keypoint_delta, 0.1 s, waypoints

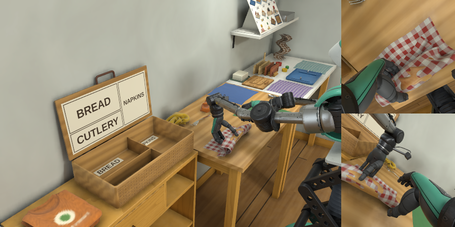R 400 797 1455, -31 93 19, -77 -36 53, 85, tips 15 -4 124, 21 97 125, 4 97 125, -13 97 122, -28 98 106. L 297 872 1386, 65 59 -48, 47 -81 -36, 58, tips 15 -2 124, 21 -76 126, 4 -74 125, -13 -70 122, -28 -70 109. Base. Camera 1712, 0 46 89, 100 0 0

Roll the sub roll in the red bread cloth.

R487502494t500500500i500500500m500500500r500500500l500500500 L501499500492515505505490495t500490501i501505500m500501500r500502499l500499500 B500500500
